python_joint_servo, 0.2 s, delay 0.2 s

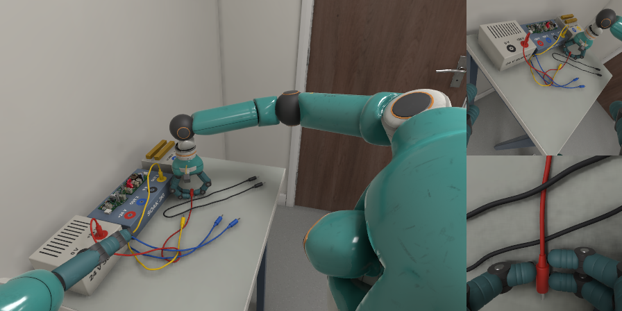R joints 69 55 -60 71 80 -84 2, 554 -322 0, 1 0 -100, 90 44 0, 9, tips 0 -15 129, 12 11 130, -12 11 131. L joints 47 59 -3 114 -81 79 -74, 460 172 279, 32 -74 -59, -65 -63 43, 126, tips 0 75 145, 12 -74 147, -12 -74 147. Torso joints 480. Base. Camera 202 327 574, 27 -82 -51, -96 -29 -3
right.servo_j([1.202, 0.966, -1.039, 1.235, 1.388, -1.466, 0.038])
right.gripper.move(0.009)
right.move_thumb(0.000, -0.015, 0.129)
right.move_index(0.012, 0.011, 0.130)
right.move_middle(-0.012, 0.011, 0.131)
left.servo_j([0.815, 1.036, -0.047, 1.997, -1.421, 1.382, -1.284])
left.gripper.move(0.126)
left.move_thumb(0.000, 0.075, 0.145)
left.move_index(0.012, -0.074, 0.147)
left.move_middle(-0.012, -0.074, 0.147)
torso.move(0.480)
base.move(0.000, 0.000, 0.000)

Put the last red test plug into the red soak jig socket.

right.gripper.move(0.003)
right.move_thumb(0.000, -0.010, 0.127)
right.move_index(0.012, 0.007, 0.130)
right.move_middle(-0.012, 0.006, 0.129)
